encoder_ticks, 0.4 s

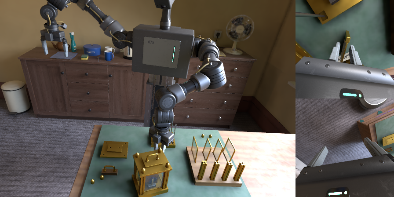R joints 4 131 -3 112 -74 38 115, 334 -555 406, 0 0 -100, 0 100 0, 110. L joints 91 6 -115 74 -66 8 133, 569 87 73, -1 0 -100, 46 89 0, 28. Torso joints 753. Base. Camera 1280 122 765, -86 -13 -50, -19 98 7
2092,3535,2018,3320,1202,2481,3355,110,3079,2111,736,2894,1297,2136,3557,28,753,0,0,2048

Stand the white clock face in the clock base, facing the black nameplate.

2092,3536,2018,3320,1202,2482,3354,110,3072,2110,734,2889,1302,2131,3554,0,753,0,0,2048
